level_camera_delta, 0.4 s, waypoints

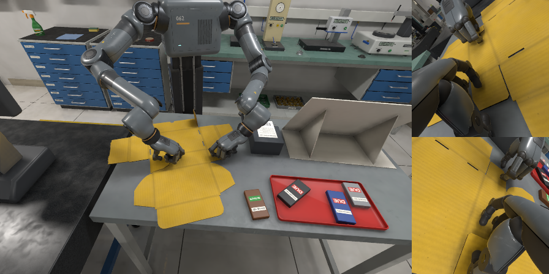R -134 579 506, -13 99 -2, 99 13 8, 27, tips 16 16 108, 27 75 109, 6 44 75, -13 40 67. L 88 583 538, -8 100 -4, 90 9 42, 28, tips 18 -16 108, 27 -77 109, 6 -44 75, -13 -41 67. Base. Camera 584, 2 66 75, 100 -3 0

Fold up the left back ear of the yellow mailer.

R496516500501500502502t499501500i501507504m500500500r500500500 L480500490500500499501t499500500i500500500m500500499r500500500 B500500500
